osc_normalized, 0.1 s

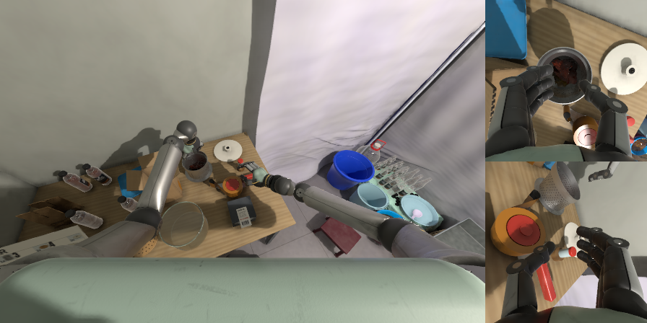R 559 -2 152, 55 72 -41, 61 -1 79, 34, tips 0 -27 145, 23 25 146, 0 25 147, -23 25 147. L 661 265 184, 29 20 -94, 57 -82 0, 42, tips 0 31 145, 23 -29 146, 0 -29 147, -23 -29 146. Base. Head 0 54. Camera 128 0 849, 58 0 -82, 0 -100 0

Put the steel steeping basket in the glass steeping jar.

[0.000, 0.000, 0.000, 0.000, 0.000, 0.000, 0.46, 0.000, 0.000, 0.000, 0.000, 0.000, 0.000, 0.000, 0.000, 0.000, 0.000, 0.000, 0.000, -0.001, 0.002, -0.025, -0.035, 0.028, 0.001, 0.33, 0.000, 0.000, 0.000, 0.000, 0.000, 0.000, 0.000, 0.000, 0.000, 0.000, 0.000, 0.000, 0.000, 0.000, 0.000, 0.000, 0.000]
